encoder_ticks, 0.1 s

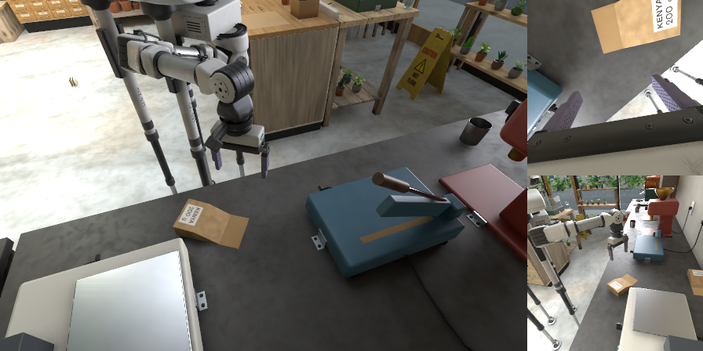R joints 108 112 -83 97 -70 93 70, 521 -427 1054, 1 -4 -100, -98 -18 -1, 110. Torso joints 624. Camera 789 -822 1531, -32 61 -73, 90 44 -2
3278,3317,1102,3150,1250,3101,2846,110,624

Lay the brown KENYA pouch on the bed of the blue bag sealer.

3299,3297,1089,3133,1218,3109,3070,110,624
